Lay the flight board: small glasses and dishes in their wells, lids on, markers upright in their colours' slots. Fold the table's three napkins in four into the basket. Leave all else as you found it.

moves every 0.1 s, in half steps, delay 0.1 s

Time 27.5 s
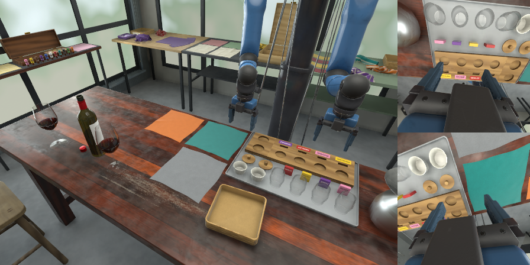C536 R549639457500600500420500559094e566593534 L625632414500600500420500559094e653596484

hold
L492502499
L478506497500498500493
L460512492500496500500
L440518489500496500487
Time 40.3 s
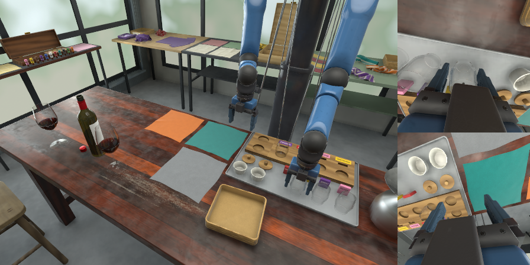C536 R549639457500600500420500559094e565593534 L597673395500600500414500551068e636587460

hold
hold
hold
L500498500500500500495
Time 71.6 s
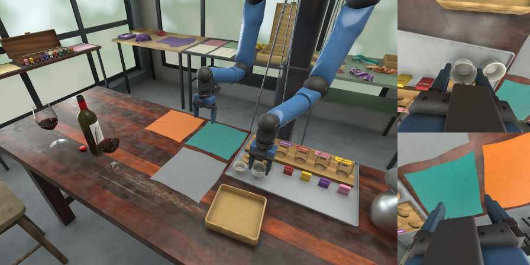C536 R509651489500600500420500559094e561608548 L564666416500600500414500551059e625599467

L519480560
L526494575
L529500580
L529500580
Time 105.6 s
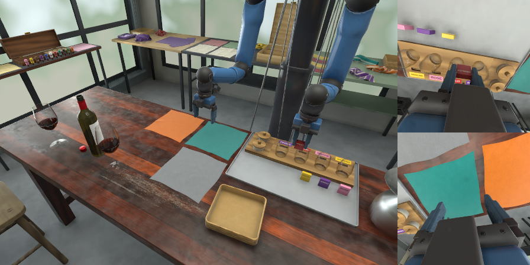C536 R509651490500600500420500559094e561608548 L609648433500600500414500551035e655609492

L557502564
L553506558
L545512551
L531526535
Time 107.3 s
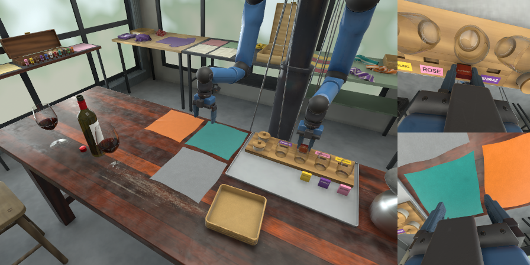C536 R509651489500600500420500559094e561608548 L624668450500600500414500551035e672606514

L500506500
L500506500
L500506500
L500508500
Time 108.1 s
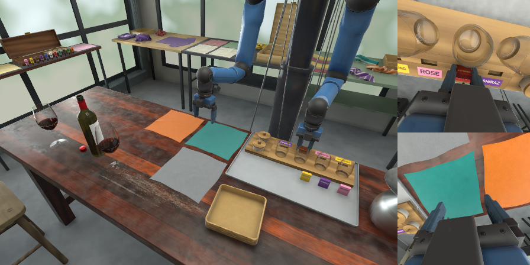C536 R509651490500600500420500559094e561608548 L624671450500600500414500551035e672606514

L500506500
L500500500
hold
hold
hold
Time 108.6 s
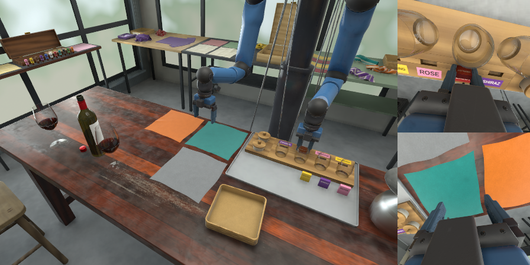C536 R509651490500600500420500559094e561608548 L624672450500600500414500551035e672606514

hold
hold
L500500500500500500513
hold
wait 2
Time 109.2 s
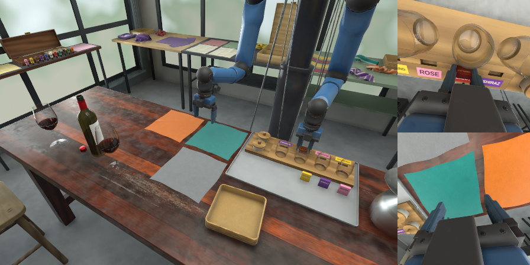C536 R509651490500600500420500559094e561608548 L624672450500600500414500551038e672606514

hold
hold
L500486500
L500470500
L500454500
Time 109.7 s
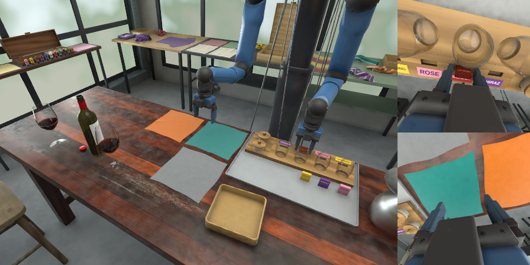C536 R509651490500600500420500559094e561608548 L624671450500600500414500551048e672606514

L500442500
L500436500
L498438494
L491452472
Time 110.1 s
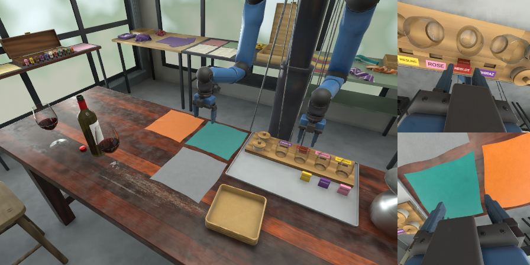C536 R509651490500600500420500559094e561608548 L624659450500600500414500551048e672606514

L485468446
L479486428
L475498419
L474502415
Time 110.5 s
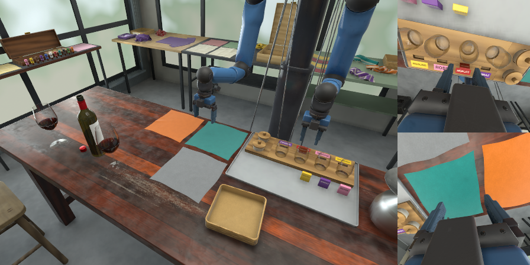C536 R509651490500600500420500559094e561608548 L621651440500600500414500551048e664609505

L476500416
L478502419
L478508427
L483518443
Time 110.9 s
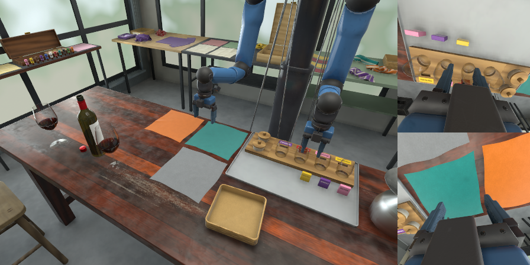C536 R509651489500600500420500559094e561608548 L615652421500600500414500551048e654609489

L489528461
L495536479
L497540490
L499542498
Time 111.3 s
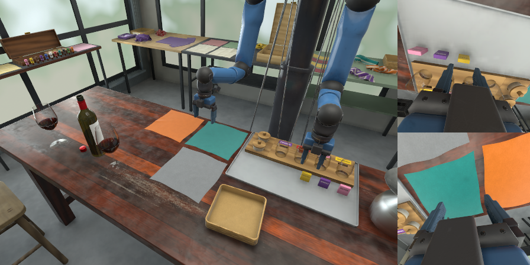C536 R509651489500600500420500559094e561608548 L613658412500600500414500551048e650608481

L500542500
L501544502
L500542500
L500536500
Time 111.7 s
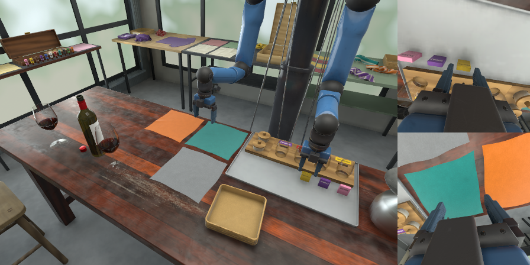C536 R509651490500600500420500559094e561608548 L613667411500600500414500551048e650608481

L500528500
L500516500
hold
hold
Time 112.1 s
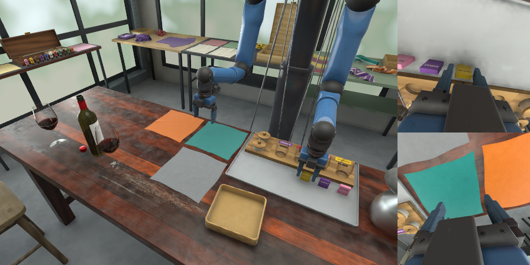C536 R509651489500600500420500559094e561608548 L612674411500600500414500551048e650608481

L501500502500500500493
hold
hold
hold
L500500500500500500493
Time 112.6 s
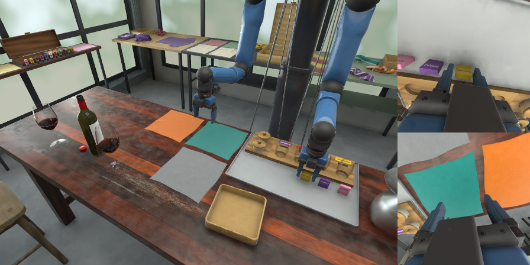C536 R509651489500600500420500559094e561608548 L613674411500600500414500551045e650608481

L500500500500500500493
L500498500500500500493
hold
hold
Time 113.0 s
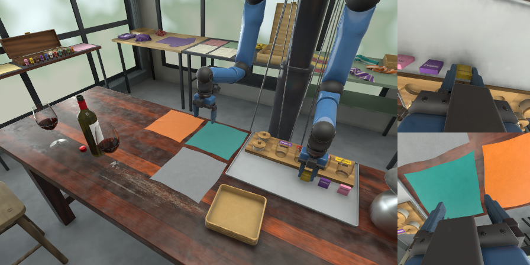C536 R509651489500600500420500559094e561608548 L613674411500600500414500551035e650608481

L500500500500500500493
L500500500500500500504
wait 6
L500486500
L500470500
L501452502
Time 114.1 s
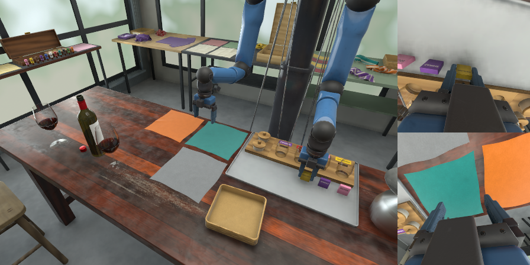C536 R509651489500600500420500559094e561608548 L613673411500600500414500551035e650608481

L501440502
L500436500
L500436500
L510436503
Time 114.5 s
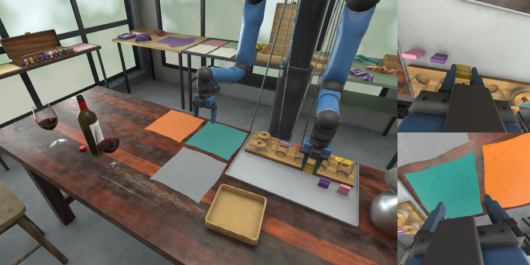C536 R509651490500600500420500559094e561608548 L613660411500600500414500551035e650608482

L523442508
L547462517
L568482525
L580494528
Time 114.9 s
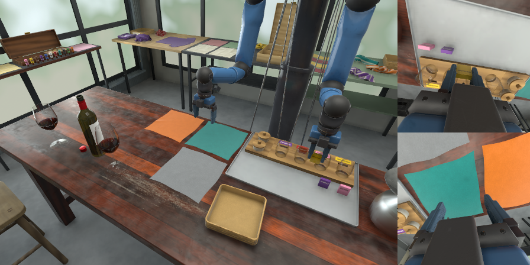C536 R509651489500600500420500559094e561608548 L618649413500600500414500551035e652609483

L584498530
L583500531
L583500531
L584500530
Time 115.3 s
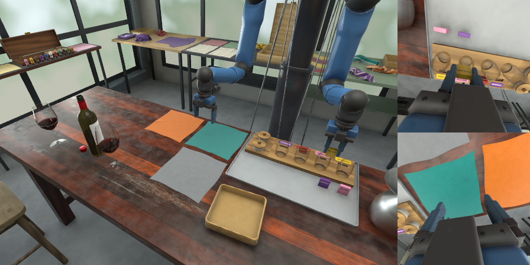C536 R509651490500600500420500559094e561608548 L636648420500600500414500551035e657609494

L583502528
L576506526
L567512523
L545526517
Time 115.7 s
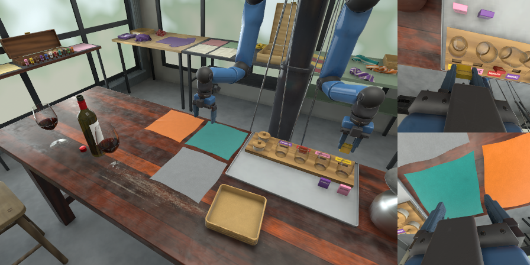C536 R509651490500600500420500559094e561608548 L654648426500600500414500551035e658609504

L523538508
L508546501
L502548499
L500548500
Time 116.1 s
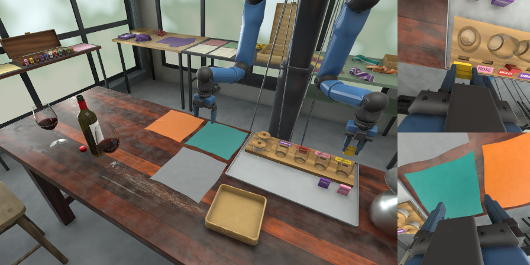C536 R509651490500600500420500559094e561608548 L660656429500600500414500551035e657609508

L498546501
L500540500
L500532500
L500518500
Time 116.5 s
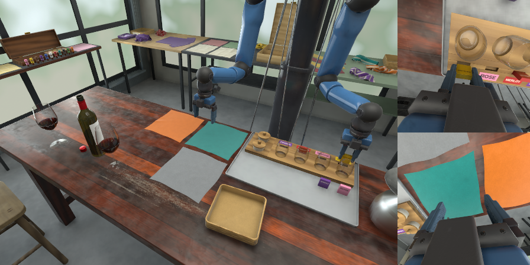C536 R509651489500600500420500559094e561608548 L660666429500600500414500551035e657608508

hold
hold
hold
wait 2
L501502502
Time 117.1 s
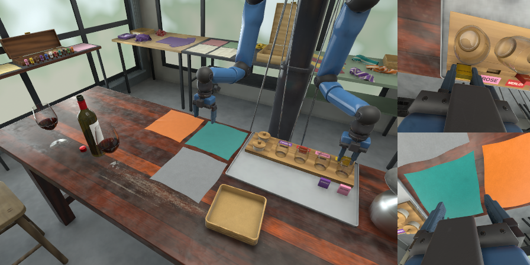C536 R509651490500600500420500559094e561608548 L660668429500600500414500551035e657608508

L501504502
L501506502
L501508502
L501508502
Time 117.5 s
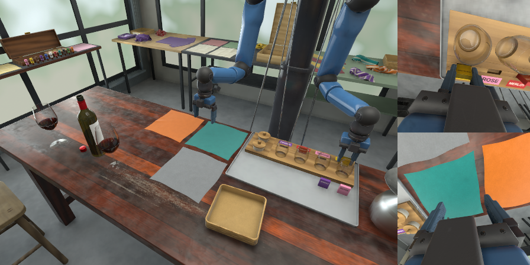C536 R509651489500600500420500559094e561608548 L661670429500600500414500551035e657608509

L500506500
L500506500
L500508500
L500508500
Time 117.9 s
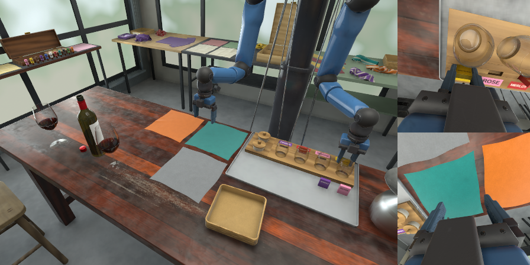C536 R509651489500600500420500559094e561608548 L661671429500600500414500551035e657608509

L500506500
L500500500
hold
hold
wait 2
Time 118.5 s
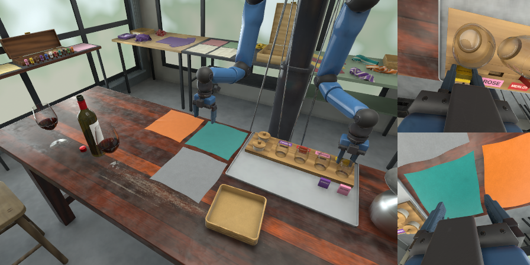C536 R509651489500600500420500559094e561608548 L661672429500600500414500551035e657608509

hold
L500500500500500500513
hold
hold
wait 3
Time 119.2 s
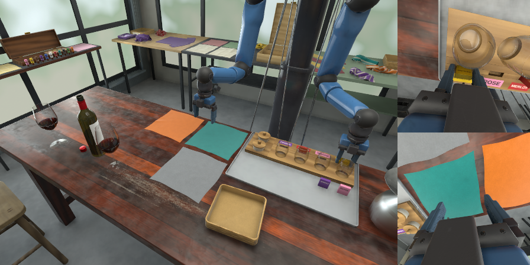C536 R509651489500600500420500559094e561608548 L661672429500600500414500551048e657608509

hold
hold
L500486500
L500470500
L500454500
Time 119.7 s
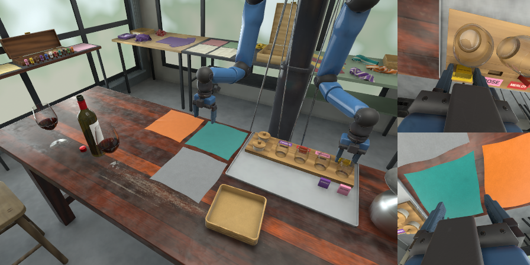C536 R509651489500600500420500559094e561608548 L661670429500600500414500551048e657608509

L500442500
L500436500
L498438494
L487452475
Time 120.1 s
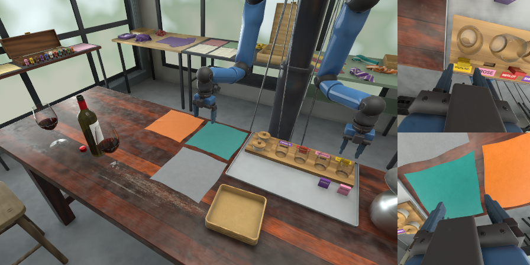C536 R509651490500600500420500559094e561608548 L660657429500600500414500551048e657608508

L476466453
L467484435
L461496424
L460502422
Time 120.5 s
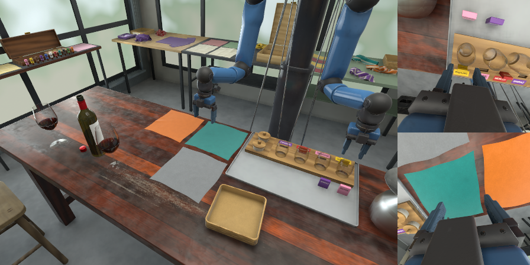C536 R509651490500600500420500559094e561608548 L655651418501600500414501551048e657609498

L460502422
L463502426
L465506432
L474518447
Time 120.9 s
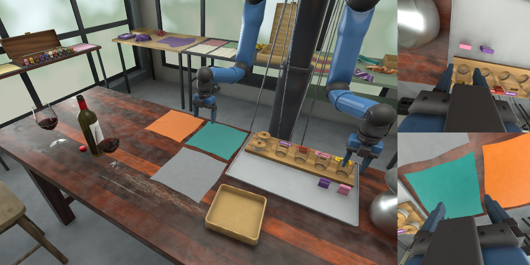C536 R509651489500600500420500559094e561608548 L646652401501600501414500551048e656608480

L482528466
L491536482
L496540491
L499542498
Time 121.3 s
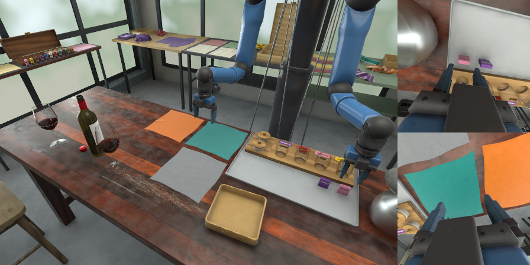C536 R509651489500600500420500559094e561608548 L643659394501600501414500551048e654607472

L500542500
L500542500
L500542500
L500536500
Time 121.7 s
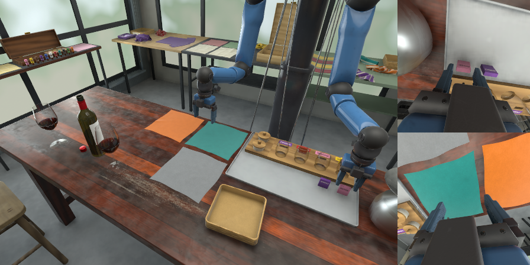C536 R509651490500600500420500559094e561608548 L643669393500600500414500551048e654607472

L500528500
L501516502
hold
hold
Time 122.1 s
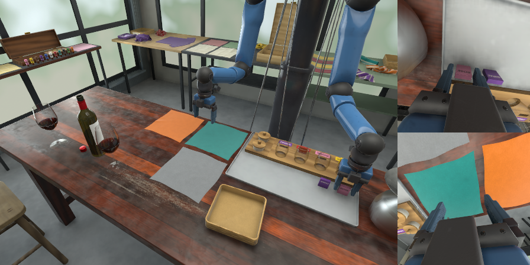C536 R509651489500600500420500559094e561608548 L643674393500600500414500551048e654607472

L500498500500500500493
hold
hold
L500500500
L500500500500500500493
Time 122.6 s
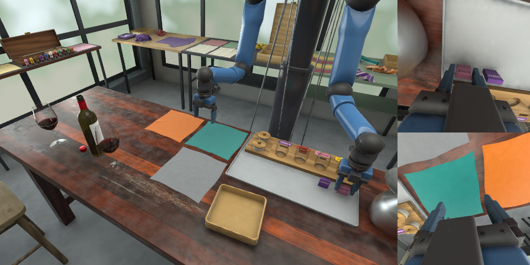C536 R509651489500600500420500559094e561608548 L643674393500600500414500551041e654607472

hold
L500500500500500500493
hold
hold
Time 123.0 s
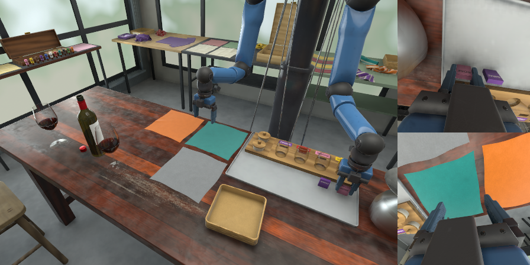C536 R509651490500600500420500559094e561608548 L643674393500600500414500551035e654607472

hold
L500486500
L500472500
L500456500
L500444500
